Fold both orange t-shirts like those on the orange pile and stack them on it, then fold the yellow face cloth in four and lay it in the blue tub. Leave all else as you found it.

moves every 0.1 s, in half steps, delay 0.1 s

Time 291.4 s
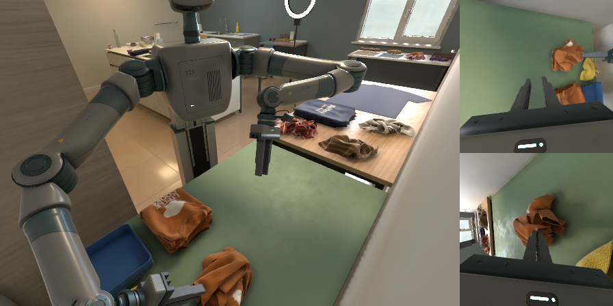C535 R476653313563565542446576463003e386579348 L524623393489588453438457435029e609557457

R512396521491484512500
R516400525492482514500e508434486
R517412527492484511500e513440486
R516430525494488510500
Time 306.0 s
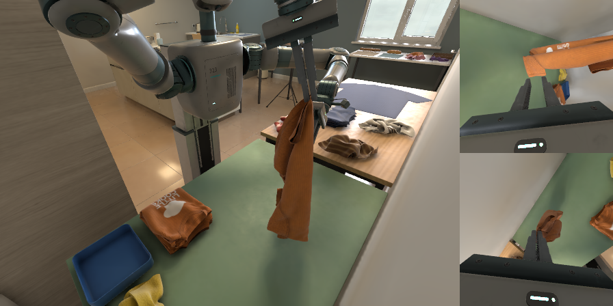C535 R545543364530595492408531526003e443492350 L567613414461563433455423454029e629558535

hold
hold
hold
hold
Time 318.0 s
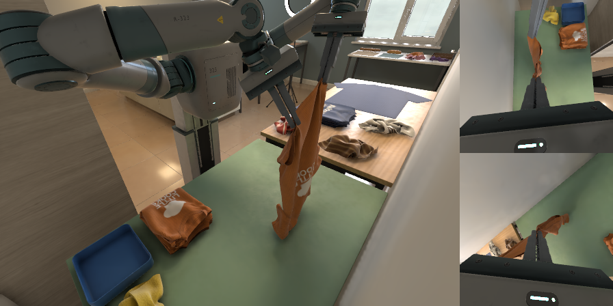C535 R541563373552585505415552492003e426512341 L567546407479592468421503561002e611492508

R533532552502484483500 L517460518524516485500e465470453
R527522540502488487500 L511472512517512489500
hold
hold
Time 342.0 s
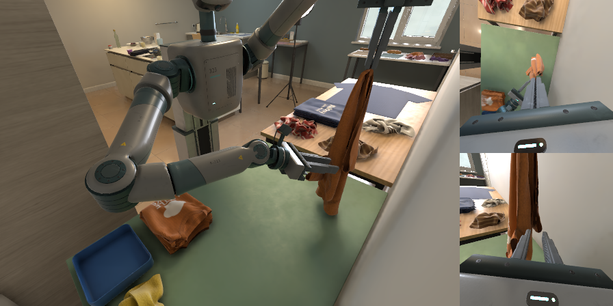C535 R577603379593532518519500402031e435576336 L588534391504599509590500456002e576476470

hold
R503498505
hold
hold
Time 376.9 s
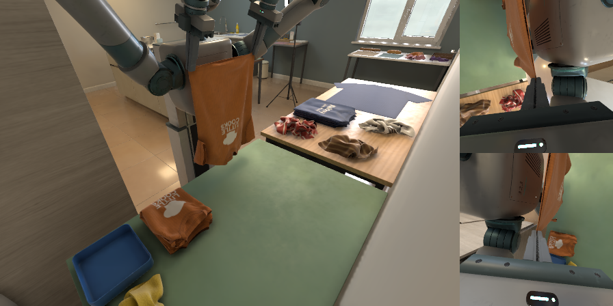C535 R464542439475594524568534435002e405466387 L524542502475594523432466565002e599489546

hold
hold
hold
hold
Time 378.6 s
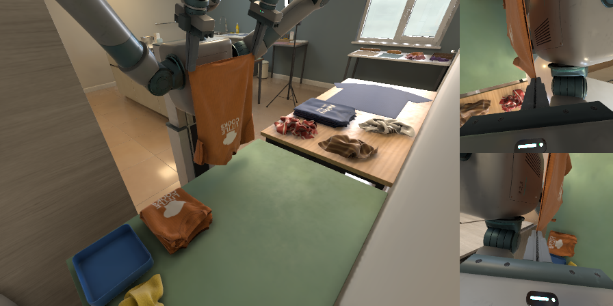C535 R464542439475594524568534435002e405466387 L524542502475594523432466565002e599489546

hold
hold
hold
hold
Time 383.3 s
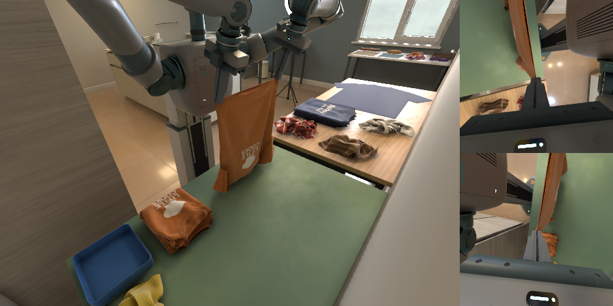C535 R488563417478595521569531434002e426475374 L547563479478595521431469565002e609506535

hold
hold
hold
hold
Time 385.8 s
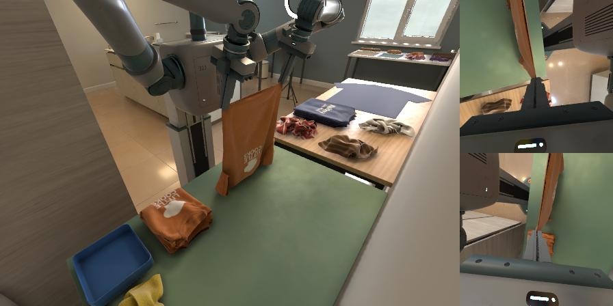C535 R493568413478595521569530434002e431475374 L553568475478595521431469566002e610509534

R531538469496500497500 L532536471
R532538471 L530536472
R531538469 L529538470
R530540472 L529540470499500498500
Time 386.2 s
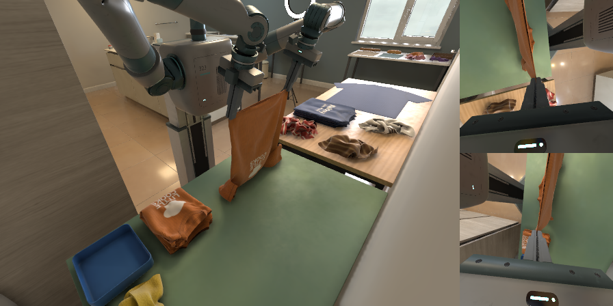C535 R499574408479596520569529434002e436478371 L558574470479596520431471566002e611512532

R529538470499500498500 L529540470498500496500
R525536475 L525534475
R521528479 L522528481
R510518490499500498500 L512516489
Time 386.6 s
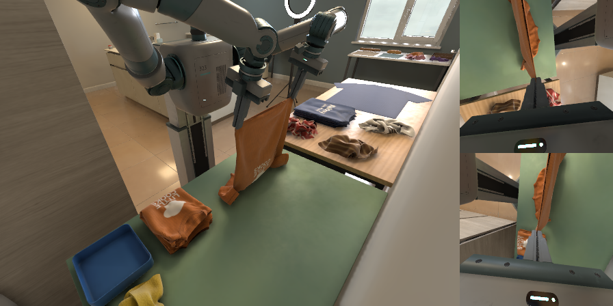C535 R504580403479596519569529434002e441482369 L563580466480596520431472566002e613516530

R504508495
hold
hold
hold
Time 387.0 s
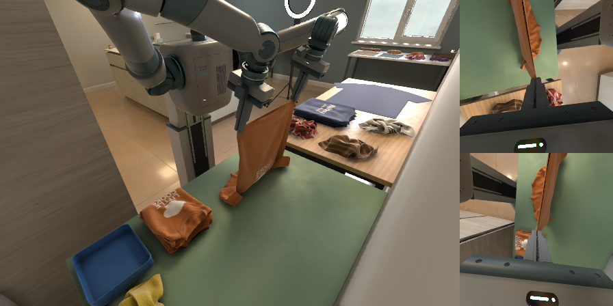C535 R505582402480596519569528434002e443483368 L564582465480596519431472567002e613518529

R498498501
hold
hold
hold
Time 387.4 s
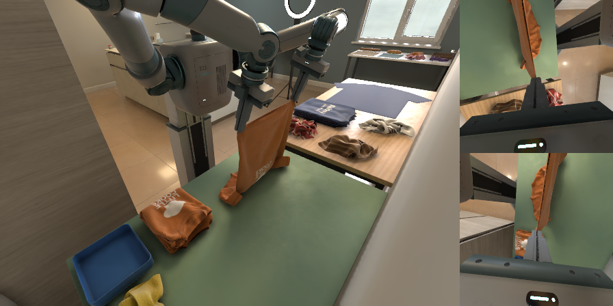C535 R505582402480596519569528434002e443483368 L564582464480596519431472567002e613518529

hold
hold
hold
hold
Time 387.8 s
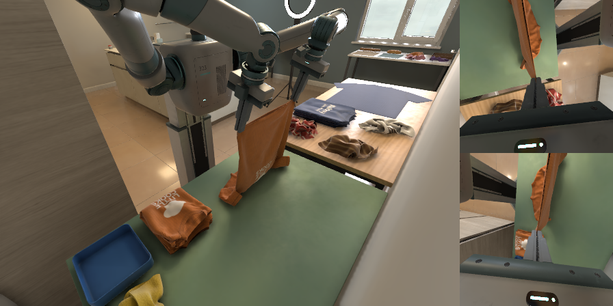C535 R505582402480596519569528434002e443483368 L564582465480596519431472567002e613518529

hold
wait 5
R489488506 L489490506
R481476511 L481480511
R466460517 L468468516
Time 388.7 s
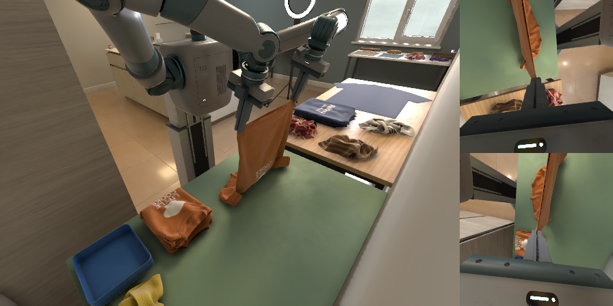C535 R505582402480596519569528434002e443483368 L564582465480596519431472566002e613518529

R456452520 L458458519
R447448520 L452452520e487464498
R446452518500500500500 L448448517
R446456514502500499500 L449448515
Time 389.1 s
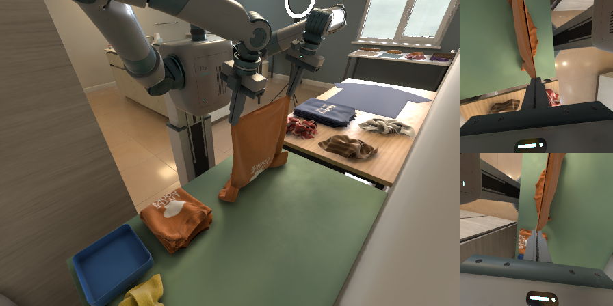C535 R499575405480596519570527434002e436480370 L558576467480596519431473567002e612514529

R447462511 L447448511503500501500
R447466507506500499500 L445450508506500499500
R446470502506500499500 L445450503508500498500
R450476500506500499500 L450456500
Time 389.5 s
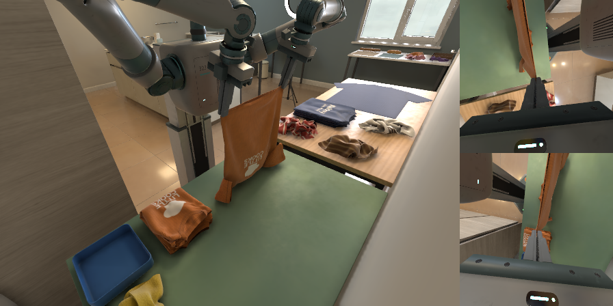C535 R491569407481596520570527434002e425479371 L550568469481596520430472566002e609507527

R458482498506500499500e451524486 L458464498506500499500
R472490499e470520487 L472478499
Re487516489
hold
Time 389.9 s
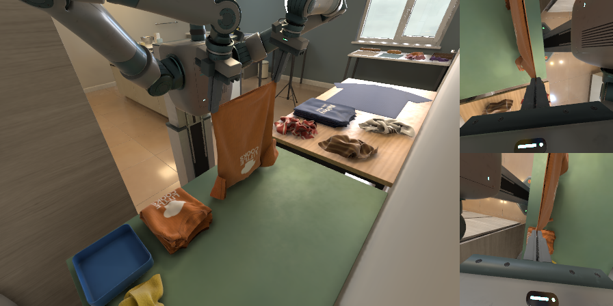C535 R484566406482596523570529435002e416482369 L543562468482596523430471565002e605502522

hold
hold
hold
hold
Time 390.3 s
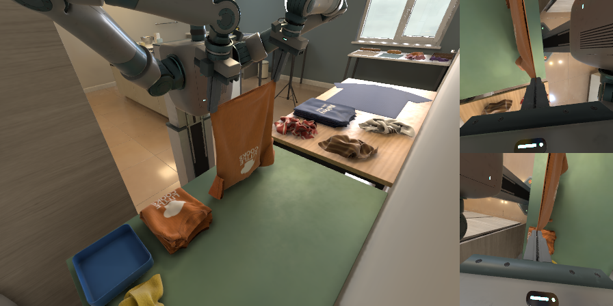C535 R484566406482595524570529435002e416482368 L543562468481595524430470565002e605501521

hold
L499498503
hold
hold
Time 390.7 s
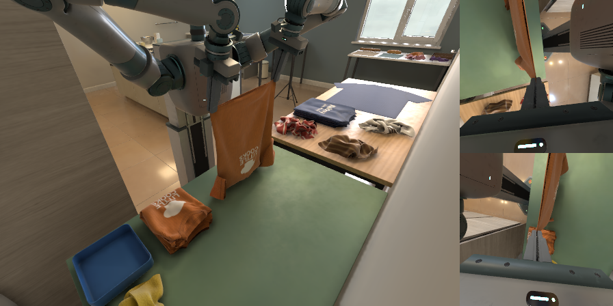C535 R484566406482595524570529435002e416482368 L543562468482595524430470565002e605501521

hold
hold
hold
R502510499501498497500 L502502499501500497500
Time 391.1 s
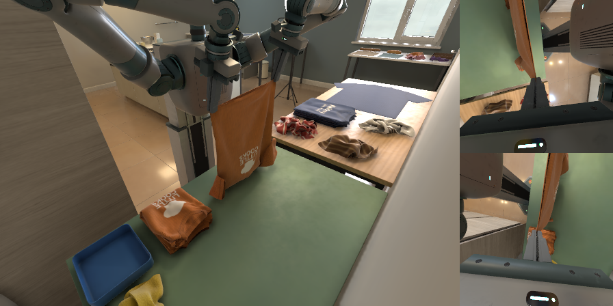C535 R484566406482595524570529435002e416482368 L543562468482595524430470565002e605501521

R505524497503498496500 L505504497504500495500
R511538496505498493500 L511508494507500492500
R519542497507500492500 L517512493507500492500e494494481
R530538504 L528514501505500493500
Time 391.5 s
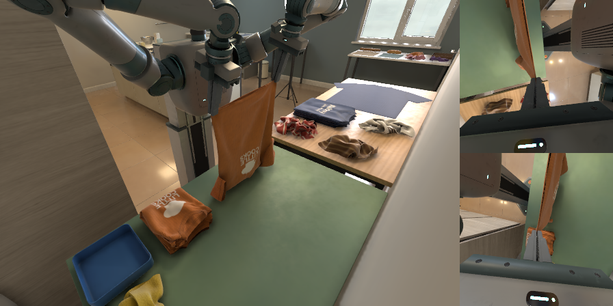C535 R484569406483595524571529436002e416484367 L544562468483595525430471565002e605501519

R541528516504500495500 L538512515
R550520529 L550512529503500496500
R560516538 L561512540
R562514539 L563514540
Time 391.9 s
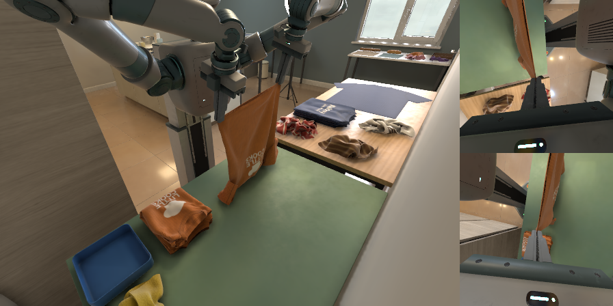C535 R490574407486595527572529437002e422486365 L549565468486595527429472564002e605502521

R561514535 L561514537499500498500
R559514532499500498500 L559516532
R554512527498502496500 L554516527498500496500
R548510524 L548514524e513522543
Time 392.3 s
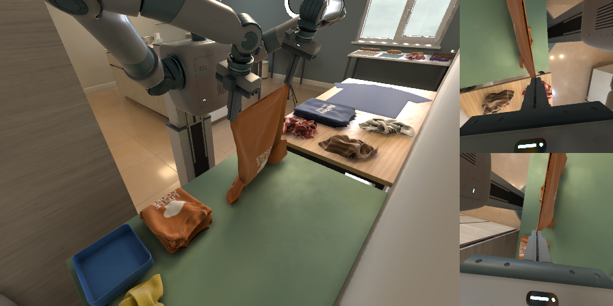C535 R500577412486595527572529437002e434484366 L559567474487595527428472564002e609507530

R538508520 L538512520e510516538
R525504512499500498500 L526508513499500498500
hold
hold
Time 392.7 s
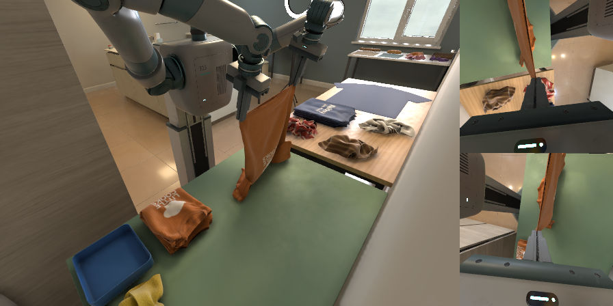C535 R507579416487596526572527436002e442483368 L566570477487596526428473564002e610510536

hold
hold
hold
hold
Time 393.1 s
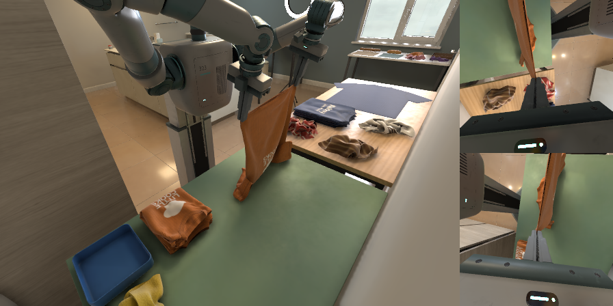C535 R508579415487596526572527436002e443483368 L567570478488596526428473564002e610510537

hold
hold
hold
hold
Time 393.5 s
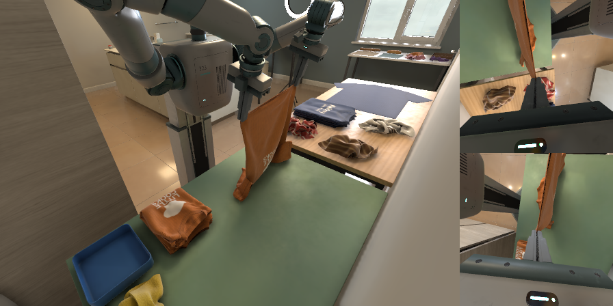C535 R508579416487596526572527436002e443483368 L567570478488596526428473564002e610510537

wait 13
R504504495498500501500 L504506495499500503500
R512510489 L511514487497500504500
R521518479497500504500 L522528479496500505500
R530524472496500505500 L530538472496500505500
R534528466496500505500 L534546467496502505500
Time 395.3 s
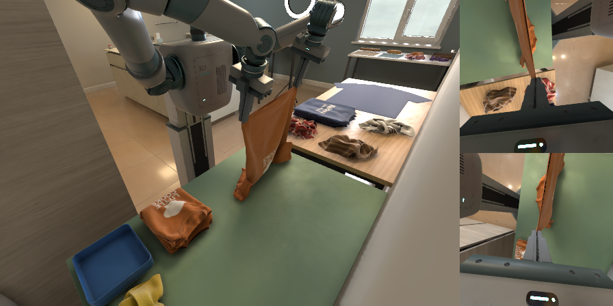C535 R509580414487596525572527436002e445484368 L568572476486596525428473564002e611512536

R535530465495502503500 L534548466496500505500
R533532464495502503500 L534550466495500503500
R531532465495500503500 L532548466494500501500
R531534465495500503500 L532550466494500501500
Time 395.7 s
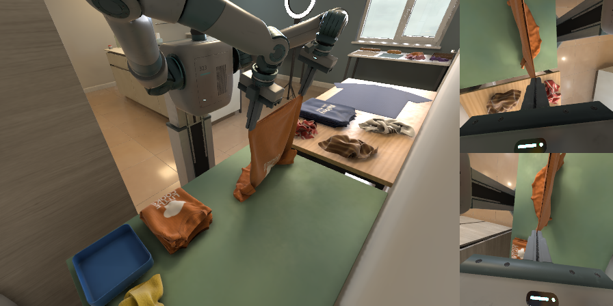C535 R515585409484596523571528435002e451487367 L574579470483596523429472565002e613518535

R531536465494500501500 L531550465e507528480
R530538463 L533550464496500500500e506528478
R532538462496500500500 L532550462496500500500e505526477
R530540463496500500500 L530550463496500500500
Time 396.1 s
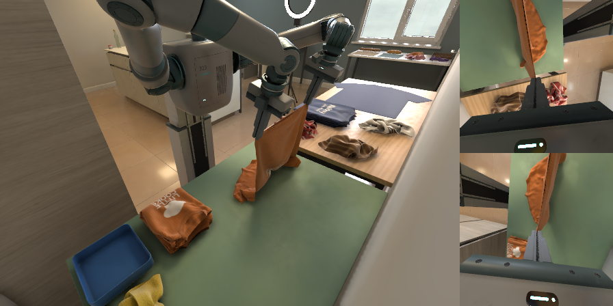C535 R520591403483596521570527434002e457490367 L580588465482596521430473566002e615523532

R530540463496500500500 L530550463496500500500
R531540465495500498500 L531550465496500500500
R532542462 L533548464495500498500
R533542464495500498500 L533548464
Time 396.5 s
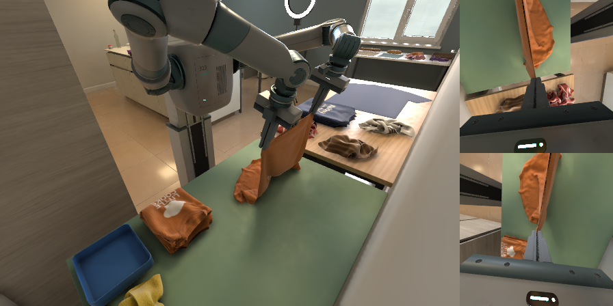C535 R526597397482597519570526434002e463495366 L585596459482596519430474566002e616528529

R533544464 L533548464496500497500
R533544464496500497500 L533550464496500497500
R531544465496500497500 L531548465496500497500
R527540469496500497500 L527542469496500497500e500522475
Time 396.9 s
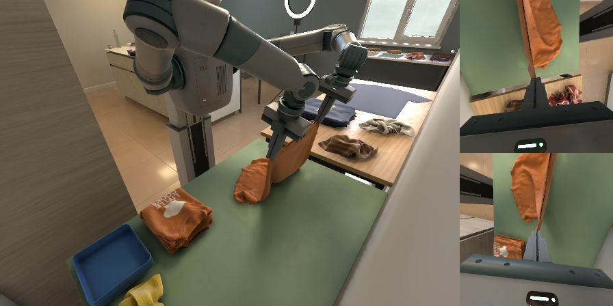C535 R531604391483597517570524433002e468500365 L590604453482597517430475567002e616533525

R522532474 L520534475496500497500e499516478
R512520484e517528493 L512520484
Re508520493
R499502498 L501500497
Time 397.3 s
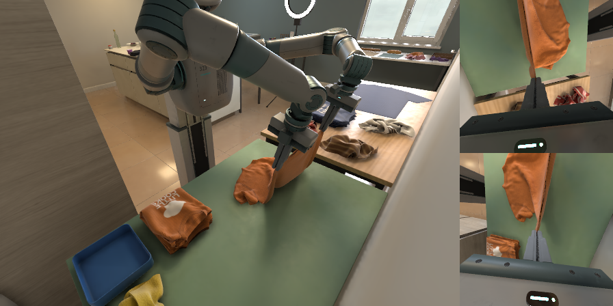C535 R535610386483597516570523433002e472504364 L594610448483597516430477567002e616535522

hold
L498498501
hold
hold
hold
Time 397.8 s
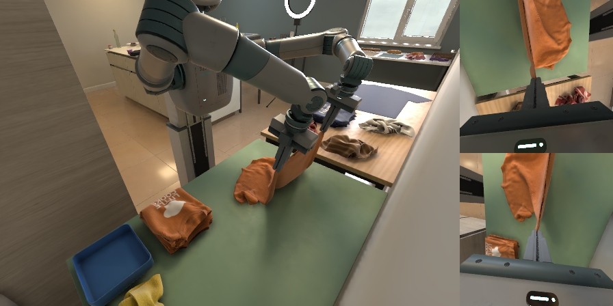C535 R536611386483597516570523433002e472505364 L595611448483597515430477567002e616536522

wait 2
R505508493 L505508493
R514520483499500498500 L514520483499500498500
R525536470496500497500e519552485 L523536471496500497500
R533548461495500496500e522566481 L532548462495502496500
R538556456495500496500 L536556457494502494500
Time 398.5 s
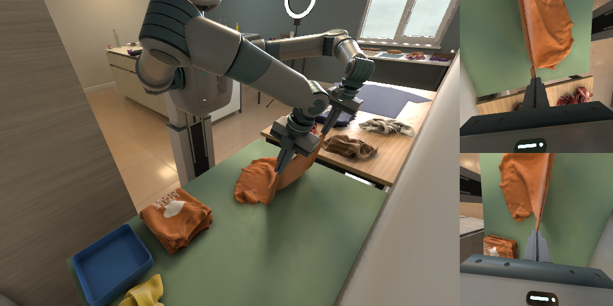C535 R537613384484598515571522433002e473508363 L597613446483597515429478567002e616537520

R538560454495500496500 L538558454
R539560455494500494500 L539560455496500493500
R538560456494500494500 L538560456494500494500
R538560456494500494500e527570494 L538560456493500492500
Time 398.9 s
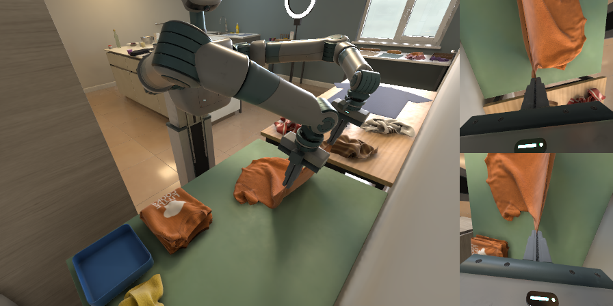C535 R544623377486598513571520432002e477518361 L603622438486598513430480568002e615542514

R537560455494500494500e521574493 L537560455
R537560455493500492500e524578494 L537562455494500494500
R536562453493500492500e528568501 L537562455494500494500
R535562456493500492500 L537562455493500492500
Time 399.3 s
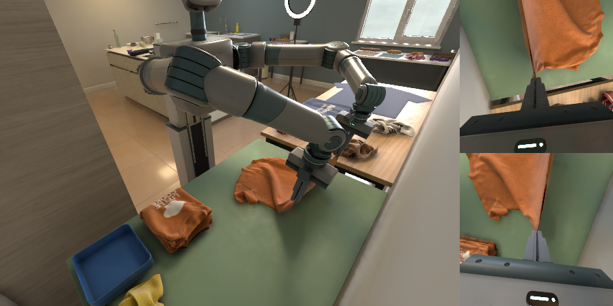C535 R550633369488599511571516432002e481528360 L609632431488599511429484569002e614548508

R535562456493500492500 L535562456493500492500e483536452
R534564458493500492500 L533562457493500492500e482540451
R534566458492500493500 L534564458493500492500e480540456
R531568458492500493500 L532566459492500490500e480544456
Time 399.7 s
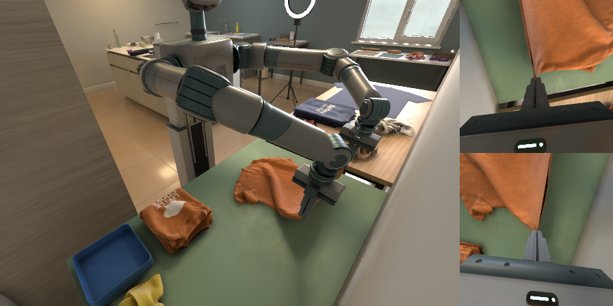C535 R556643362492599508572511432002e485537361 L615643424491599508429488569002e612554501

R532566459492500493500 L533566461492500490500e479546457
R532568462493500492500 L532568462492500490500e477548454
R530568463493500492500 L530570463492500493500e474552457
R528570464493500492500 L528570464492500493500
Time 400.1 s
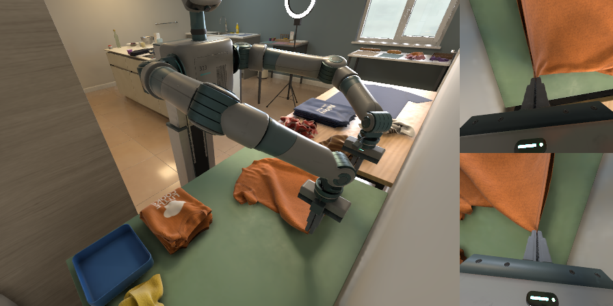C535 R562654356495600504572507431002e489547363 L620654417495600505428493569002e609560495

R526570468492500493500 L526570468493500492500
R520564475 L522562474494500494500
R515552482494500494500 L516552480494500494500
R509532488 L510532490
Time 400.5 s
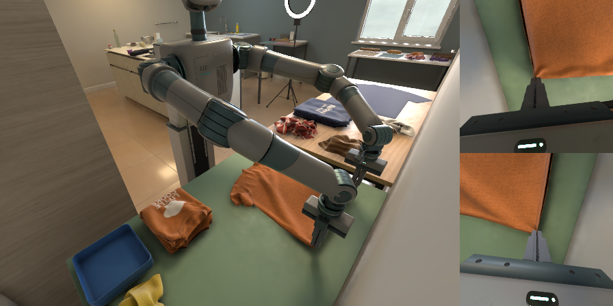C535 R566665350498600502572502431002e493557366 L625665412498600501428498569002e605568489

hold
hold
hold
hold
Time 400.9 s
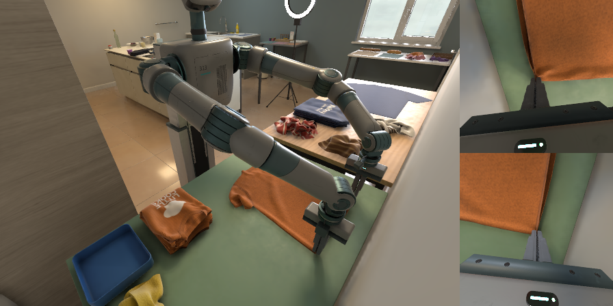C535 R568670349500600500572500431002e494561367 L626669410500600500428500569002e603571488

hold
hold
R496502502500500500511 L498502501500500500511
R496504502 L498506501
R496506502
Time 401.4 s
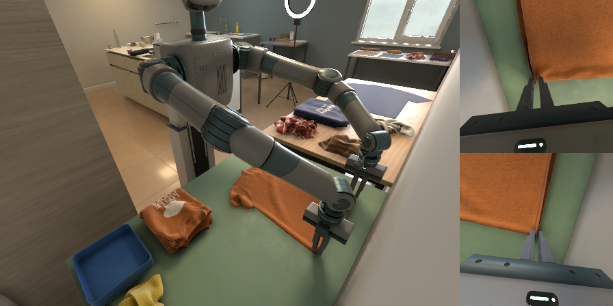C535 R568670349500600500572500431013e494561368 L627670410500600500428500569013e603571488

R498502501
hold
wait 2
R504498495496500497500 L504498495498500496500
R512496489494500494500 L510496490494500494500
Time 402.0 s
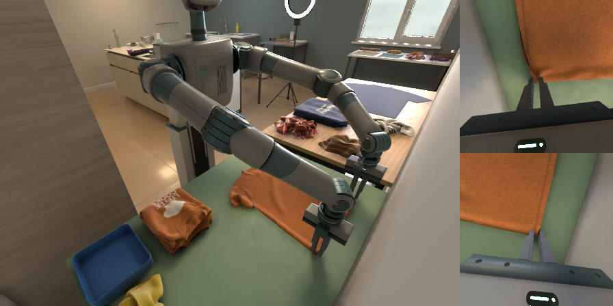C535 R568671348500600500572500431013e495562368 L626671410500600500428500569013e603572487

R518496483490500490500 L518496483492498490500
R522494481489500488500 L522494481491498487500
R516490487489500488500e492506493 L517490486491498489500
R510484492e487502493 L510484492492500490500
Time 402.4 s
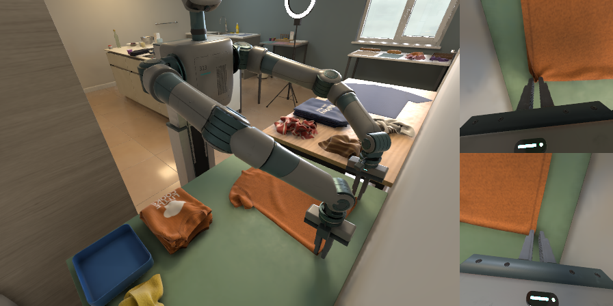C535 R570671346504600496572495431013e495561368 L629671408504600496428505569013e603572487

R502474499e488496491 L502474499e505484502
R499464498 L497466499e505478504
R498460501499500498500 L496462500e504478498
R498464501 L498464501
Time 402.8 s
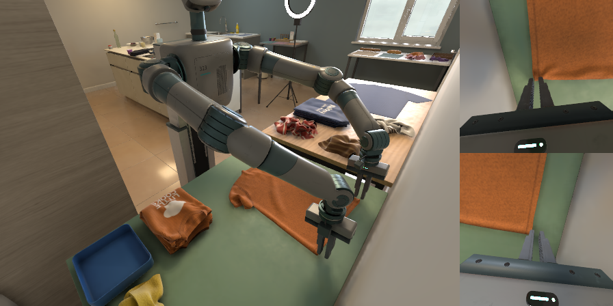C535 R572668345507599493572490431013e492559366 L630668407508599493428510569013e605569489

R496476502 L499474503
R496486502
hold
hold
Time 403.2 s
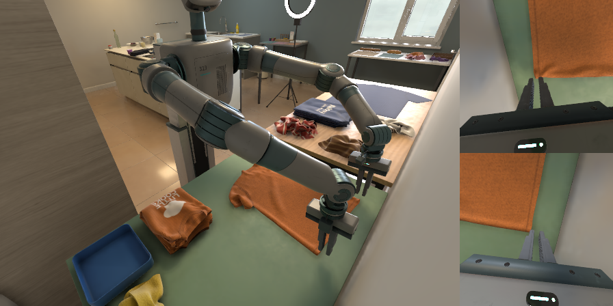C535 R572663345508599492572489431013e491556365 L630663407508599493428510569013e606566490

hold
R487480509500500500519 L490478510500496500518
R476458518 L479456521499490503500
R459432529501500502500 L466430534499482503500
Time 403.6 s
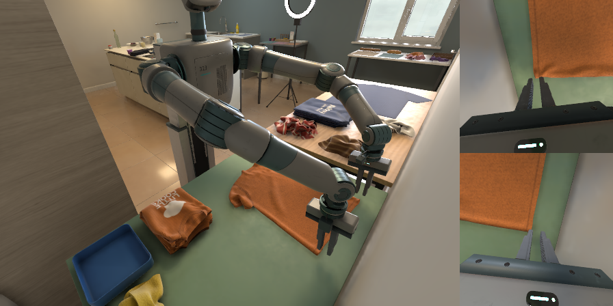C535 R571662345508599493572489431032e491556364 L630662407508599493427510568031e606566490

R447416541 L454414546500476504500
R440414545502500504500 L448414554498472505500e529444557
R438420545 L445422558498470505500e526444559
R438432541504500503500 L443436563498466505500
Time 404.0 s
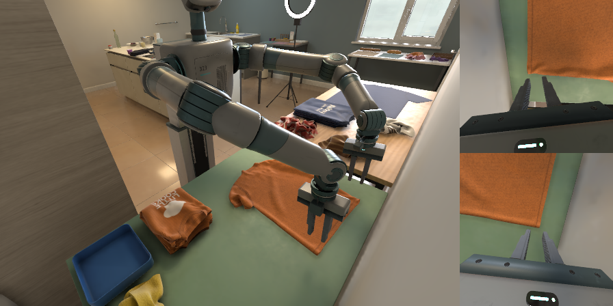C535 R563650351507599493572490431032e484543360 L624650414507600493419510558031e611558498

R439440538504500503500 L443444566499464507500
R439448538 L441452571498462508500
R438452537 L442454573498462508500
R440456536 L442460578498460508500
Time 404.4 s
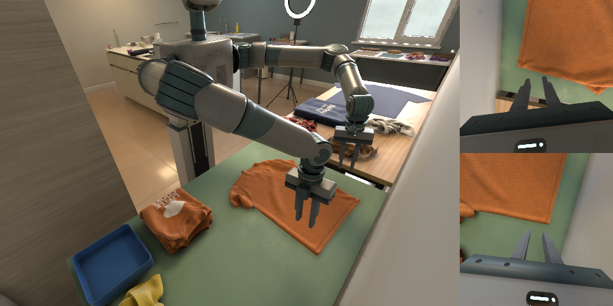C535 R554641357507600494572491431032e476533356 L615641424505600493409508541031e615550510

R439460534502500504500 L443464579498460508500e513480568
R439462531 L442472582498460508500e511484569
R439462531 L442478582498462508500e508484569
R440464533504500503500 L444486581499462510500
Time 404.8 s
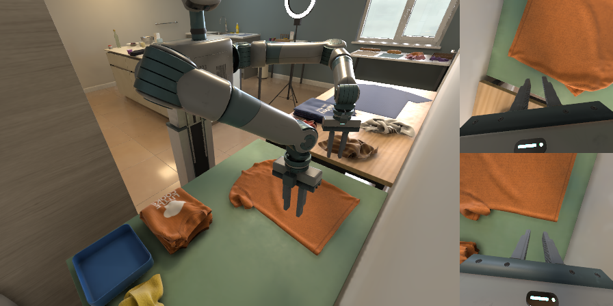C535 R545634362506600494572492431032e468525354 L606636436503600492402505520031e617547522

R440464533504500503500 L444492581499462510500
R440464533505500504500 L446496580501462511500
R441464535505500504500e466470496 L447498582501462511500
R443466534505500504500 L447502582504462511500
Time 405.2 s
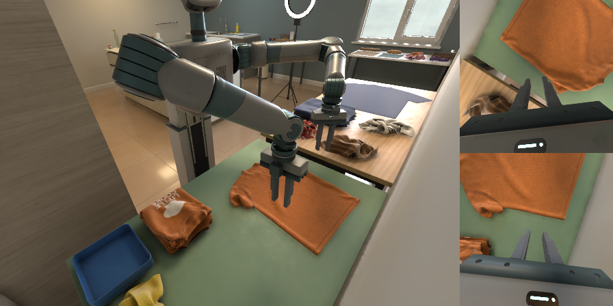C535 R536629367504600496572494431032e461521353 L598634449501600491400500499031e618546534

R443466534505500504500 L448506584502462512500
R442468532506500506500 L449512585502462512500
R444470531 L452514583502462512500
R451474527503500505500 L458514573503468510500
